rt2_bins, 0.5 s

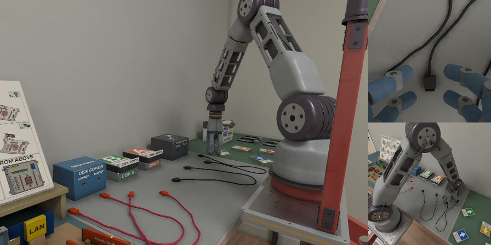R 674 -273 59, -2 -1 -100, -57 82 0, 36, tips 18 -27 147, 18 25 147, -18 25 147, -18 -25 147. Base. Camera 235 745 346, 50 -85 -15, -85 -52 6

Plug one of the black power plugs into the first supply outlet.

0 127 127 108 128 128 128 192 128 129 128 128 125 128 128 125 128 128 131 128 128 128 128
